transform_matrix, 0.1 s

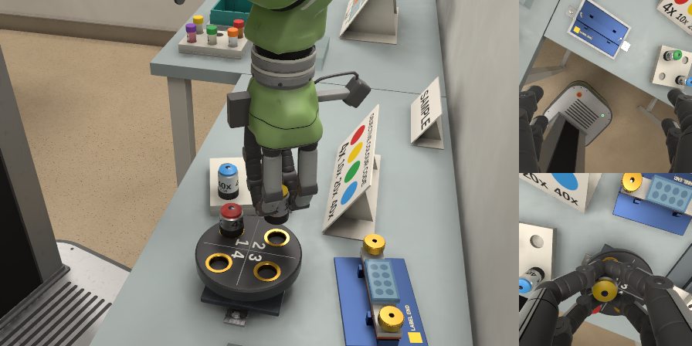R 620 -50 103, 0 0 -100, 72 -69 0, 0, tips 19 -6 146, 18 6 147, -18 5 147, -18 -6 147. L 326 199 222, 22 0 -98, 69 -71 15, 126, tips 18 74 147, 18 -74 147, -18 -74 147, -18 74 147. Camera 827 -467 481, -39 70 -60, 87 49 2
right matrix: 0.692 0.722 -0.001 0.620 0.722 -0.692 0.000 -0.050 0.000 0.000 -1.000 0.103; gripper: 0.000; thumb: 0.019 -0.006 0.146; index: 0.018 0.006 0.147; middle: -0.018 0.005 0.147; ring: -0.018 -0.006 0.147
left matrix: 0.694 0.687 0.216 0.326 0.703 -0.711 0.001 0.199 0.154 0.151 -0.976 0.222; gripper: 0.126; thumb: 0.018 0.074 0.147; index: 0.018 -0.074 0.147; middle: -0.018 -0.074 0.147; ring: -0.018 0.074 0.147

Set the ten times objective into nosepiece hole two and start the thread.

right matrix: 0.585 0.811 0.007 0.624 0.811 -0.585 -0.002 -0.057 0.003 0.006 -1.000 0.092; thumb: 0.019 0.003 0.142; index: 0.018 -0.009 0.140; middle: -0.018 -0.009 0.140; ring: -0.018 0.009 0.140
left matrix: 0.694 0.687 0.216 0.326 0.703 -0.711 0.001 0.199 0.155 0.151 -0.976 0.222
